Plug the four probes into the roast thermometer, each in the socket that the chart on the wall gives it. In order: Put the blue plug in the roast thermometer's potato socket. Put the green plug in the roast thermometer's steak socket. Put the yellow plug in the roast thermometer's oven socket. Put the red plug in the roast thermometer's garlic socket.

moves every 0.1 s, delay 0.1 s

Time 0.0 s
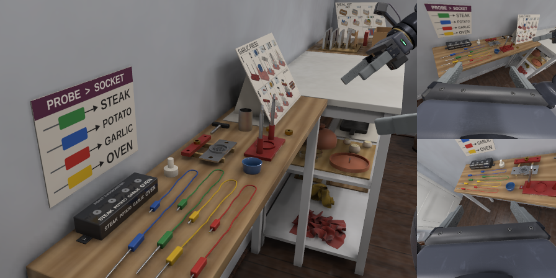C523 R583557476423560479501534594110e694502451 L566542374453541578584492554110e668526309

hold
B505500500
B517502500
B533503500
B546505500
B552505500
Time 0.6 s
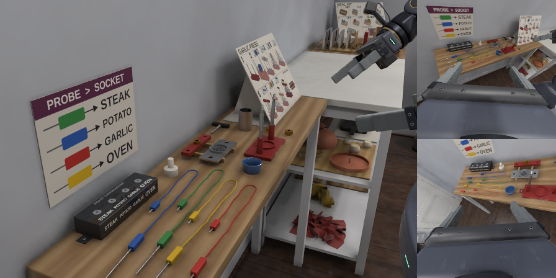C523 R571557479423560479501535594110e682502455 L554542377453541578583492554110e656526312

B553505500
B547505500
B535504500
B520502500
hold
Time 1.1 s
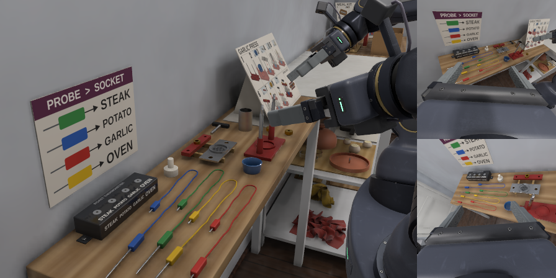C523 R549557484423560479501535594110e661502459 L531542382453542578584492554110e635526316

hold
hold
hold
hold
hold
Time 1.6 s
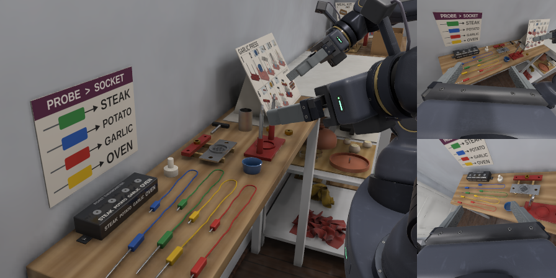C523 R550557484423560479501534594110e661502459 L533542382453541578584492554110e635526316

hold
hold
R487502496500499500460 L499500499
R473506491501498500460 L499500498
R462510487502494499460 L498500497
R455512484503489499500 L498500495
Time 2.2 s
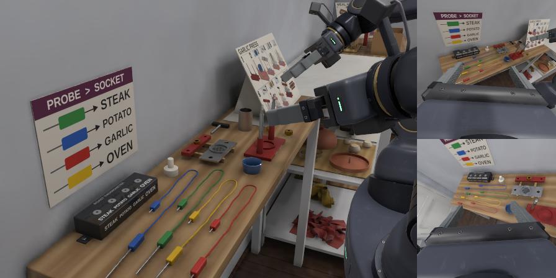C523 R543559482423560478499534594110e654499467 L533542381453541578584492554110e635526316

R452515483505485499500 L497500494
R452517482506483500500 L497500493
R453519481506482500500 L497500493
R455520481506481500460 L497500493
R456521483506481500460 L497500492
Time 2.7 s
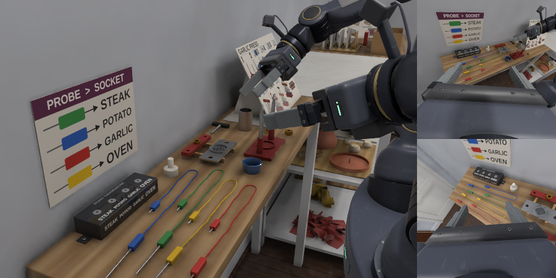C523 R518568472434565462472525593073e623495487 L531542378453541578584492554110e635526316

R457523483506481501460 L498500492
R458525483506480501470 L498499493
R459527483507479501500 L498499493
R461528484507480502500 L498500494
R463530484506479502500 L499500495
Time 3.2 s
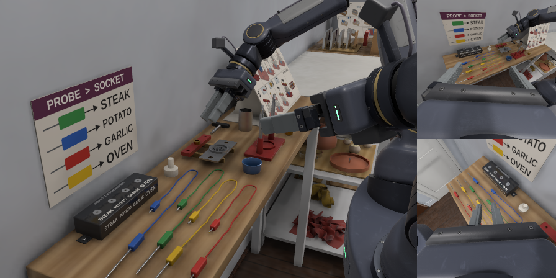C523 R497580464448569449442516580022e595501496 L530542374453541578583492554110e634526316

R464533483506477502500 L500500497
R466535484507476503500 L500500498
R470537485507476503500
R473538485507476503500 L501499500
R479537488505483503500
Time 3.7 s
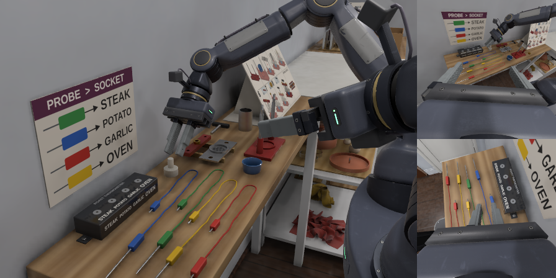C523 R477600454472575440411504546022e560523496 L529542372453541578583492554110e634526315

R485534490502490502500
R492524494501496501500
R497516496
R500508498
hold
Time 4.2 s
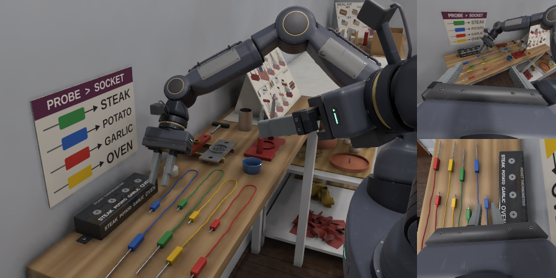C523 R470614450479577439406500533022e551532494 L529542372453541578583492554110e634526315

hold
hold
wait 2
R502498501 L503499500
hold
hold
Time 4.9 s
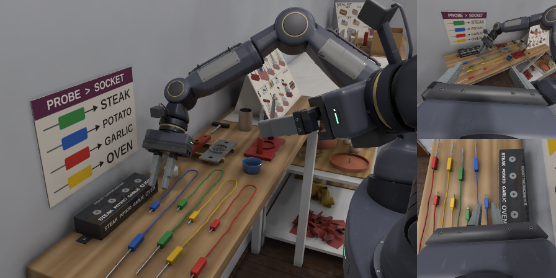C523 R470614450479577440406500533022e551532494 L529542372453541578584492554110e634526316

hold
R500505496500501500500
R499511492
R498517489500501500500
R497519489
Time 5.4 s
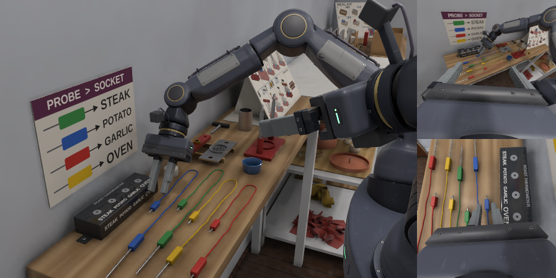C523 R470618448478577440406500534022e550533493 L529542372453541578584492554110e634526316

R498515491
R499508494
R500502498
hold
R501500500500500501479
hold
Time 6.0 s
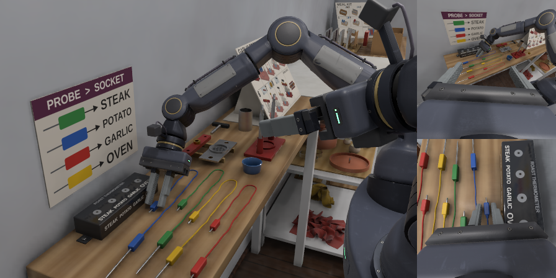C523 R469623445478577440406500535022e547537492 L529542372453541578584492554110e634526316

R501499500
hold
hold
hold
hold
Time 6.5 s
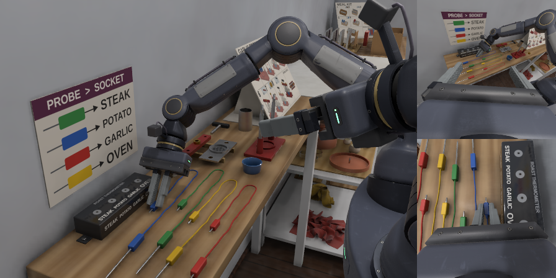C523 R469624445477577440406500535012e547537492 L529542372453541578584492554110e634526316

hold
R500486499501499503500
R499474498502497507500
R497471497506494515500
R495476496510491523500
R494480495513490526500e515483505
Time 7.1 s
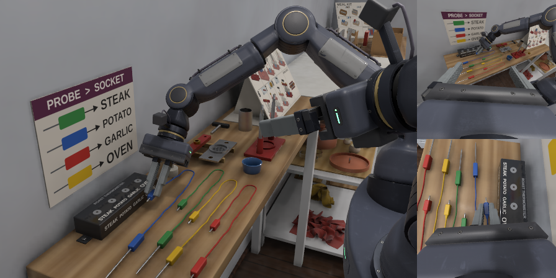C523 R467613443466576444406477526012e552529492 L529542372453541578584492554110e634526316

R493483496515490525500 L501499501
R493485496517490524500
R493486494519491522500
R492488494522492520500
R492490494524492518500
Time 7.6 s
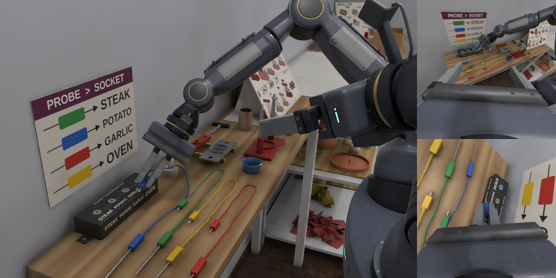C523 R463606441443573461423437495012e557520487 L529542372453542578584492554110e634526316

R493492495525492516500
R493493496526492514500
R492494496527492512500
R492496496528493510500
R492497496530493508500
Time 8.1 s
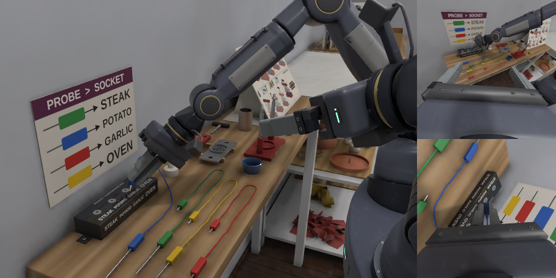C523 R458603438431570483442432456012e558513466 L529542372453542578583492554110e634526316

R492498497530494506500
R492499499530494503500
R492500500530495500500
R492502500531495498500
R493503500530495496500
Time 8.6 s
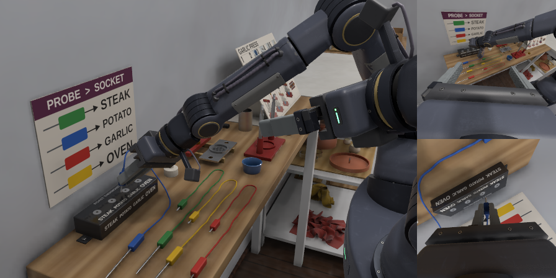C523 R453603437427567516454469417012e561520424 L529542372453541578583492554110e634526316

R492506502527495495500
R490508502521497494500
R490510503512498496500
R491509504
R495506504
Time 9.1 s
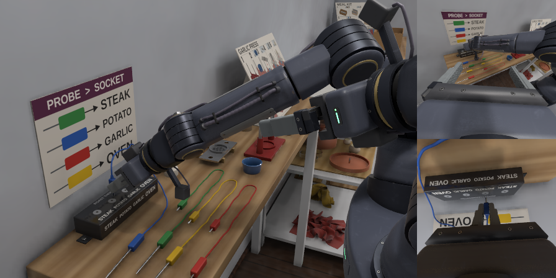C523 R448607437431564532458500409012e558530415 L529542372453541578583492554110e634526316

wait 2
R501499500
hold
R501501501
R501503501
R501504501
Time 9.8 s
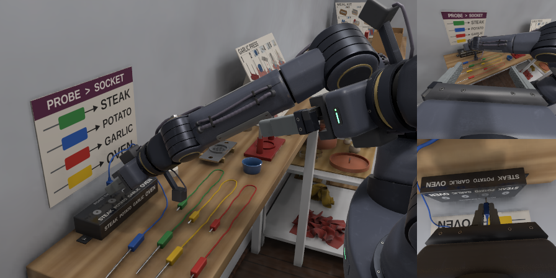C523 R447609438431564532458500409012e556533416 L529542372453541578584492554110e634526316

R501503501
R501504501
R501505501
R501504501
R501502500
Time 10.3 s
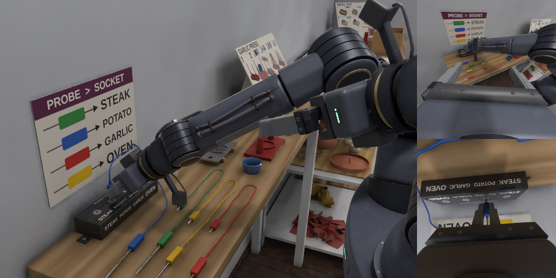C523 R447611438431564532458500409012e556534415 L529542372453541578584492554110e634526316

hold
hold
R501506500
R501511500
R501514500
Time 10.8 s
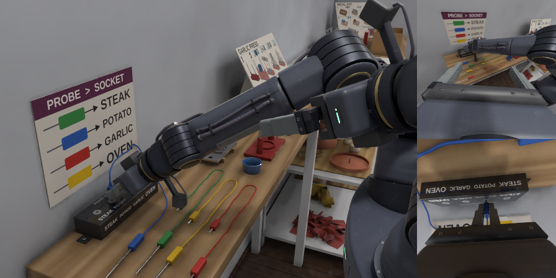C523 R447612438430564532458500409012e555535415 L529542372453541578584492554110e634526316

R501515500500500499500
R501513500
hold
R501508500
R501504501
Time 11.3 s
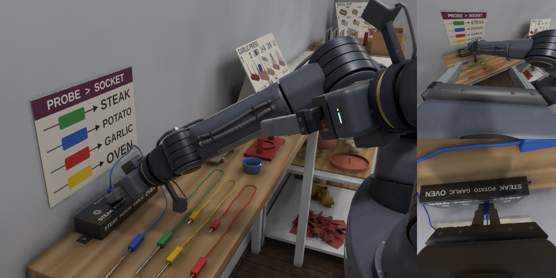C523 R447613438430563533458500409012e555537413 L530542372453541578584492554110e634526316

R501501500
R501499500
R501498500
hold
hold
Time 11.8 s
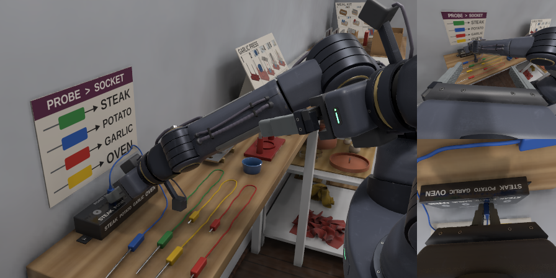C523 R447613438431564533458500409012e555536414 L529542372453541578584492554110e634526316

R501498500500500500513
hold
hold
hold
hold
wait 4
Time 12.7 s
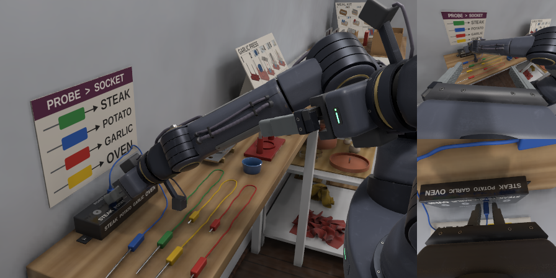C523 R447613438431564533458501409025e555536414 L529542372453541578584492554110e634526316

hold
R501500501
hold
R501500501
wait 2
R511491499
R521483496497501501500
R527480496488502504500
R527483500478504507500
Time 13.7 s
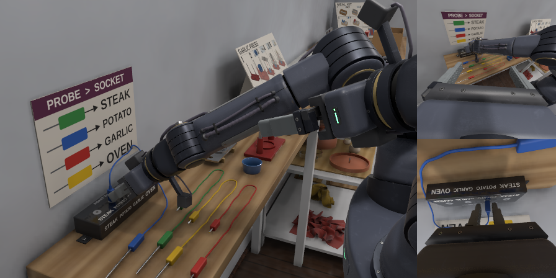C523 R452609436430565531457497410025e561528414 L529542372453541578584492554110e634526316

R524487503473506507500
R520490504471506505500
R517494506471506503500
R518495508470506501500
R518497508470506498500
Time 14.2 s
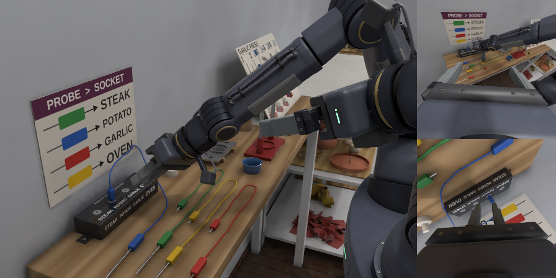C523 R463604438426567508451454426025e565514428 L529542372453541578584492554110e634526316

R517497509471506496500
R517498510471507494500
R518499511471507492500
R517500511472507489500
R517501512473507487500
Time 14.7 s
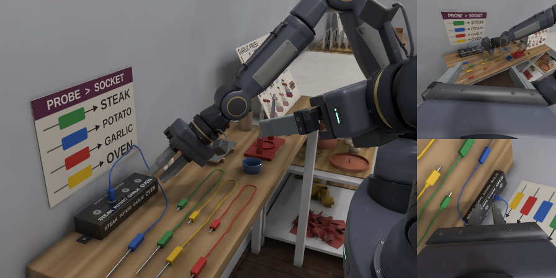C523 R472603442430569480439429465025e566507469 L529542372453541578584492554110e634526316

R516503511475507486500
R515504512476508484500
R514505511477508482500e506525547
R514506510478508480500
R513508509480508479500
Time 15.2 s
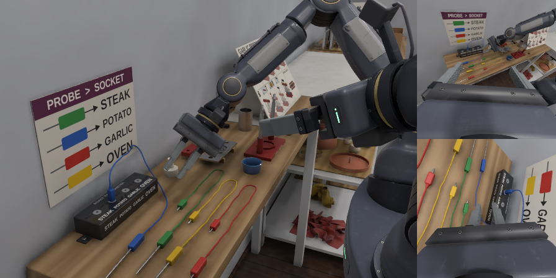C523 R481605449447572455417445511025e570519505 L529542372453541578584492554110e634526316

R512509508481509477500
R511511507484509475500
R510512505487509476500
R507514502491507481500
R505515500494504487500
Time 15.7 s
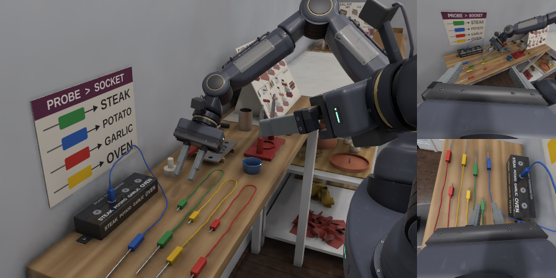C523 R486611453469574440407491536025e566526508 L529542372453541578584492554110e634526316

R503511500497502493500
hold
hold
hold
hold
hold
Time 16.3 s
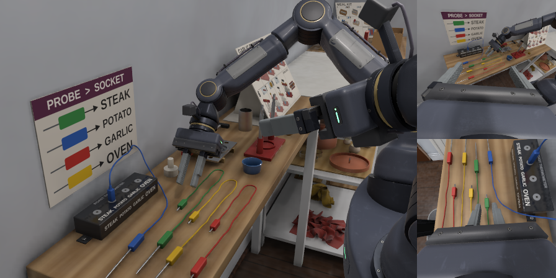C523 R487614453474574438408501539025e565528508 L529542372453541578584492554110e634526316

R500499499
hold
hold
hold
R500506497
R498512492
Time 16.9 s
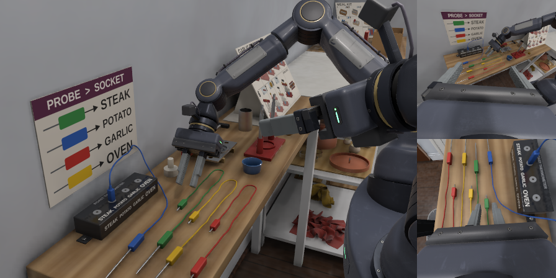C523 R486614452474574438408500539025e564528508 L529542372453541578584492554110e634526316

R497517489
R496518489
R497515491
R499509494
hold
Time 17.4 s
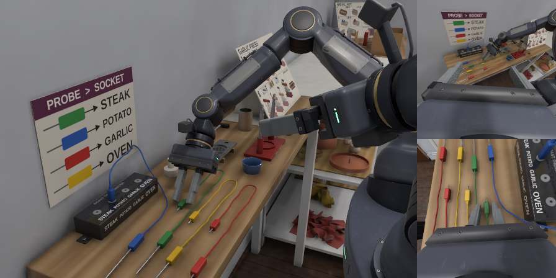C523 R484623447474574438408500539025e559534506 L529542372453542578583492554110e634526316

R501500499
hold
R501499500500501500475
hold
R501499500
hold
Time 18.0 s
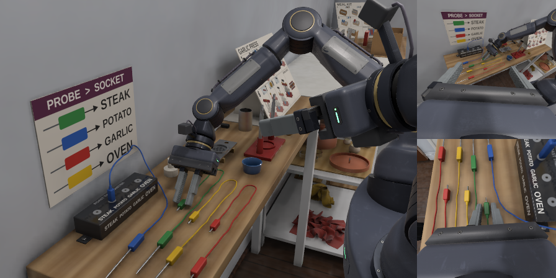C523 R484624447474574438408501540013e558533506 L529542372453541578584492554110e634526316

hold
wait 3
R499487498501498503500
R496475496503497508500
R492472494508494516500
R489476492512492522500
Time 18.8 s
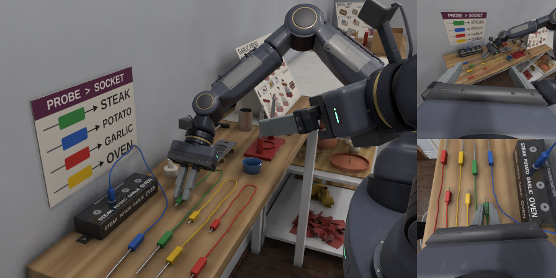C523 R483617446470574440407492536012e561528505 L529542372453541578584492554110e634526316

R486479491515490525500
R485483491517490524500
R484485489519491523500
R483487488521491521500
R482489488523491519500
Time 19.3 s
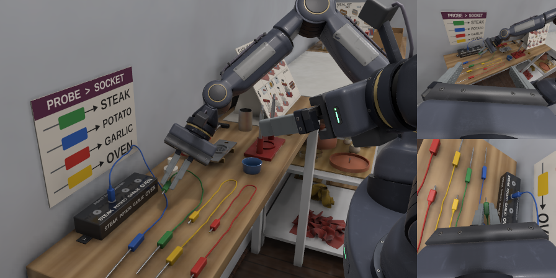C523 R475608441447572455417445510012e562519494 L529542372453542578584492554110e634526316

R482491488525491517500
R481492488526491515500
R481493489526492513500
R481494488528492511500
R481494489530492509500
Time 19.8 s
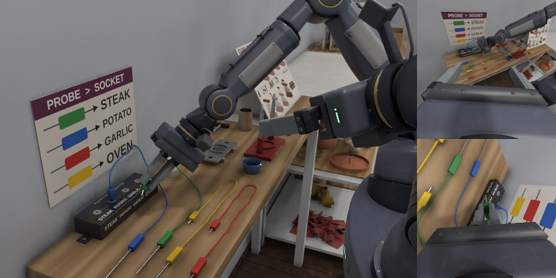C523 R464604434433571478437430467012e560511460 L529542372453542578583492554110e634526316

R481496490530493507500
R481498491530493504500
R482500492530493502500e500522444
R483501493530493499500
R484502495531493497500
